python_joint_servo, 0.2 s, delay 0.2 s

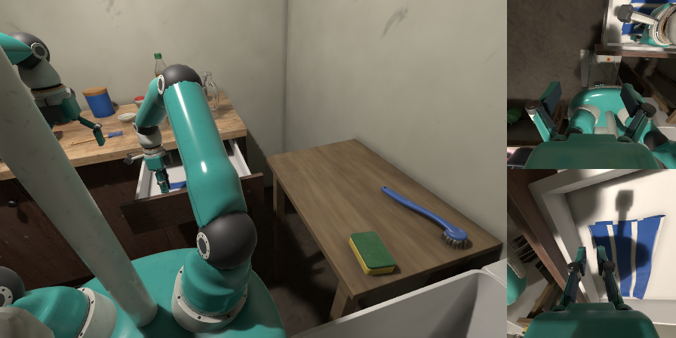R joints -21 50 88 -18 59 -45, 494 -31 849, -14 0 -99, 97 -18 -13, 18. L joints -25 15 94 -18 80 30, 423 125 1082, 0 0 -100, 0 -100 0, 96. Torso joints 499. Camera -231 -185 1367, 80 -19 -57, -27 -96 -6
right.servo_j([-0.366, 0.872, 1.530, -0.322, 1.023, -0.790])
right.gripper.move(0.018)
left.servo_j([-0.437, 0.257, 1.649, -0.320, 1.398, 0.519])
left.gripper.move(0.096)
torso.move(0.499)

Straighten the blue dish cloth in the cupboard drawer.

right.servo_j([-0.370, 0.960, 1.561, -0.342, 0.913, -0.925])
